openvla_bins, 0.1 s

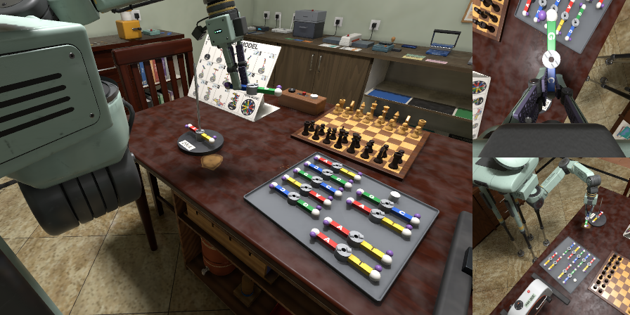R 4 -191 638, 23 85 47, -36 52 -77, 13. Base. Camera 461, 1 -83 -56

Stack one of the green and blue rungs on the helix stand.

113 113 133 129 123 125 1 128 128 128
